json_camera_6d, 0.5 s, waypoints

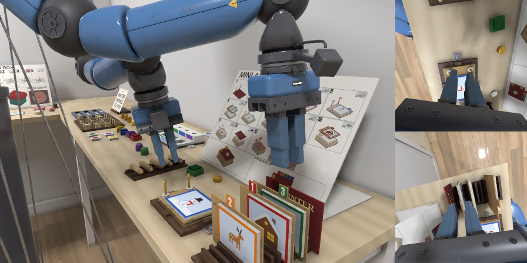R 134 37 433, 10 98 18, -89 17 -43, 19. L -65 56 631, 20 92 33, 94 -27 20, 18. Base. Camera 317, -2 -97 -26
{"right": {"position": [0.134, 0.037, 0.433], "rotation": [0.454, 0.120, -0.883, -0.886, 0.172, -0.432], "gripper": 0.019}, "left": {"position": [-0.065, 0.056, 0.631], "rotation": [-0.274, -0.268, 0.924, 0.941, -0.273, 0.200], "gripper": 0.018}, "base": [0.000, 0.000, 0.000]}

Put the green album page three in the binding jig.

{"right": {"position": [0.145, 0.056, 0.431], "rotation": [0.493, 0.011, -0.870, -0.861, 0.150, -0.486], "gripper": 0.019}, "left": {"position": [-0.040, 0.012, 0.670], "rotation": [0.146, -0.470, 0.870, 0.846, -0.397, -0.356], "gripper": 0.075}, "base": [0.000, 0.000, 0.000]}
